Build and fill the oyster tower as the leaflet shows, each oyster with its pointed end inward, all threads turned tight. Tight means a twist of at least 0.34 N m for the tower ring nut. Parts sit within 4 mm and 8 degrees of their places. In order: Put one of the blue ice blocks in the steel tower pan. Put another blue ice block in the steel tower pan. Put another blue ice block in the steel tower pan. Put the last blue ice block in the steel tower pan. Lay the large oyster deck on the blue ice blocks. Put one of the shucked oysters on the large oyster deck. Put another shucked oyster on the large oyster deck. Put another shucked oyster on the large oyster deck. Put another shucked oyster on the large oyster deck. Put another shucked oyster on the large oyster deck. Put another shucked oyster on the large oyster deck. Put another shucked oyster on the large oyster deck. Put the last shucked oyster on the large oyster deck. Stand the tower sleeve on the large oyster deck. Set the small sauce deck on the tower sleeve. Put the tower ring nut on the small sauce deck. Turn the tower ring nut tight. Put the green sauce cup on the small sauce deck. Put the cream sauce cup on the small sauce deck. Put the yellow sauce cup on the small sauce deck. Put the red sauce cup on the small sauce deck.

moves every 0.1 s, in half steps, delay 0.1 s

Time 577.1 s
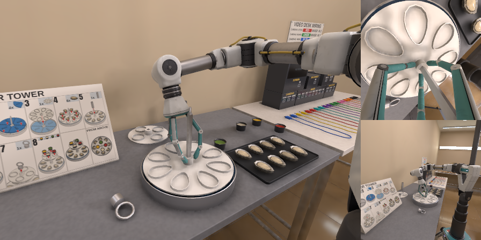C523 R511594387524594474561465429034t500476698i523512700m484510699e572515447

Rt500493501i505504499m490505500
Ri504503500
Rt500495502m495502501
Rt500495502i500500501
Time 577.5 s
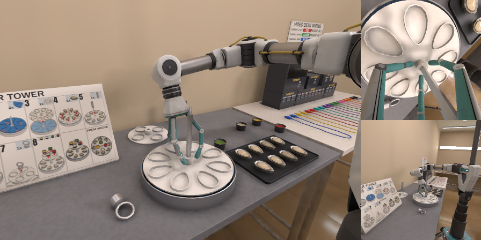C523 R511594386523594474561465429047t500472698i528516699m474515699e572515447

Rt500494502i499500500
Rt500493502
Rt500493502
Rt500492502
R500502500
Rt500491501m499500500
R500500500t500490501i501501500m498501500
R496490504t500486501i503502500m496502500
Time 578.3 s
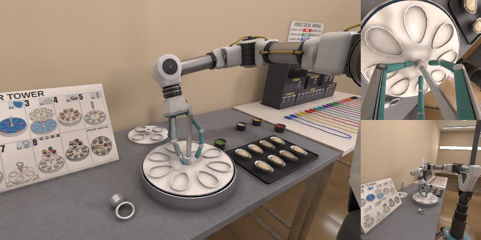C523 R511594386523594475561465429049t500470699i527516699m473515700e572514447

R489476511502500502500t500486501
R473464531505496506500t500488501
R459458550509492511500t500496500
R451456575516486519500t500506499
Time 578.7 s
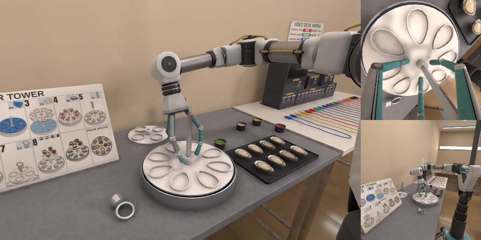C523 R509591389522594476562467429063t500455700i530517699m470517700e572512447

R453460595521484524500t500509499
R478468603521482524500
R510474598521482524500
R553480585520482522500
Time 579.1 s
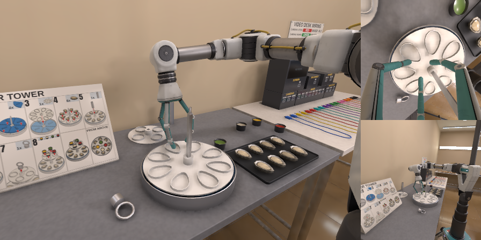C523 R502585404513598486571481432058t500464699i530517699m470517700e576508449

R581484570522484522500e620478534
R588488552518486516500
R576492533515490513500
R550494517
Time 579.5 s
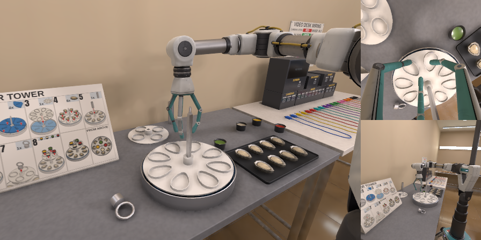C523 R512583416502600497577496437058t500464699i530517699m470517700e593505454

hold
R512496501
hold
R504498498
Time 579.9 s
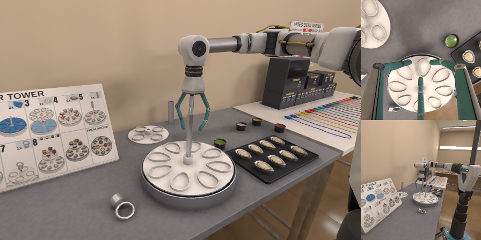C523 R517583418500600500579500438058t500464699i530517699m470517700e597505455

hold
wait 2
B499501499
B495503491
B487507475
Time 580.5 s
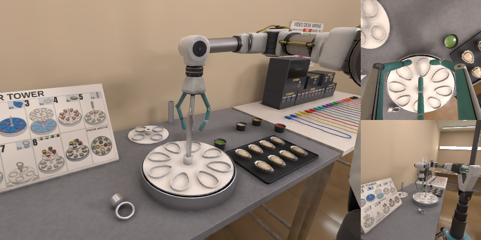C523 R517583418500600500578499438058t500464699i530517699m470517700e599505454

B478511457
B471515444
B467517436
B466518434
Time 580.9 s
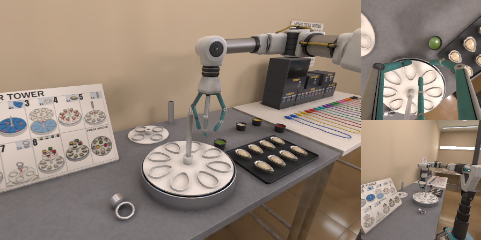C523 R538583419500600500570500428058t500464699i530517699m470517700e627505442

B469517439
B474514450
B482509465
B491503483
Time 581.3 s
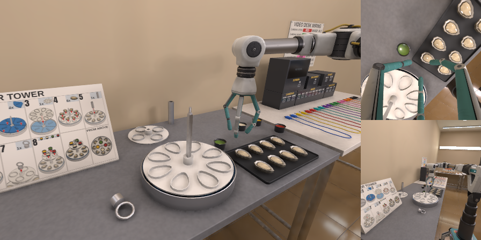C523 R564583415500600500557500418058t500464699i530517699m470517700e653505425

hold
hold
hold
hold
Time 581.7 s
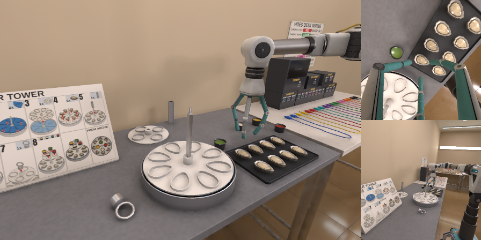C523 R567584415500600499556499417058t500464699i530517699m470517700e655505425

hold
hold
hold
hold
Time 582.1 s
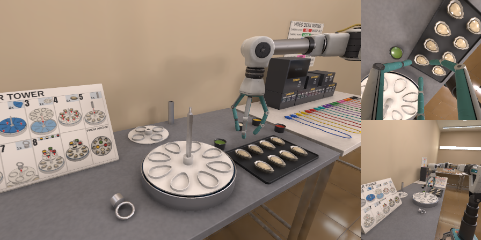C523 R567583415500600500556500417058t500464699i530517699m470517700e654505425

R500498498
R498506500
R496536502
R496566502
R496578502
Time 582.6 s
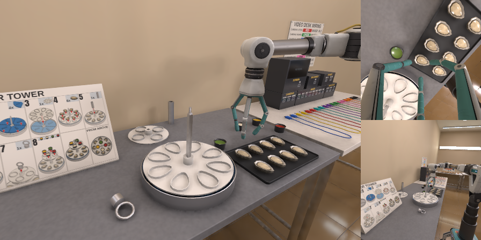C523 R566586415500600500556500417058t500464699i530517699m470517700e654506425

R498570502
R498548500
R500528500502500502500
R500512498
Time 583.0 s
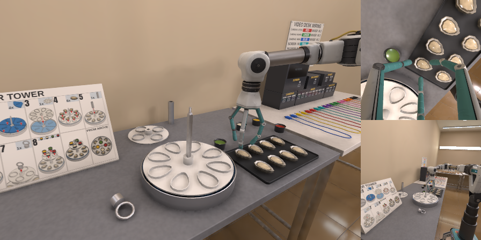C523 R566596416500600499556499417058t500464699i530517699m470517700e653510425

hold
hold
hold
R500508496
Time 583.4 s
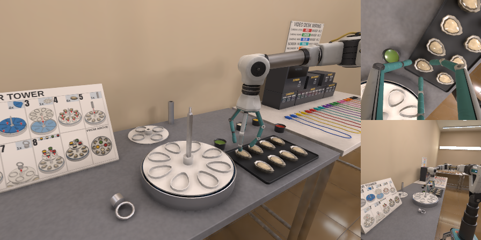C523 R566597416500600500556500417058t500464699i530517699m470517700e653510425

R499520494
R499532494
R500538496
R502536496
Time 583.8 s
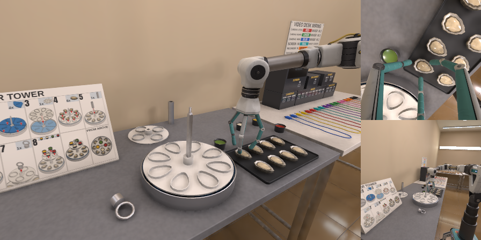C523 R566602416500600500556500417058t500464699i530517699m470517700e652512425

R500530496
R500518496
hold
R500502498
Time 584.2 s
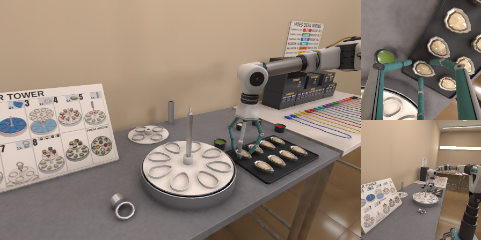C523 R566606416500600500556500417058t500464699i530517699m470517700e652514425

Rt500503500i498499500m503499500
Rt500505500i496497500m505498500
Rt500505500m505497500
Rt500501500i499500500m501499500
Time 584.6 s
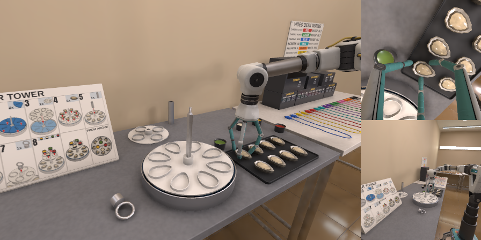C523 R566606416500600500556500417049t500469700i527515699m474515700e652514425

Rt500505499i494497499m506496499
Rt500507499i491495498m509495498
Rt500507499i491495498m509495498
Rt500506499i491495498m510495498
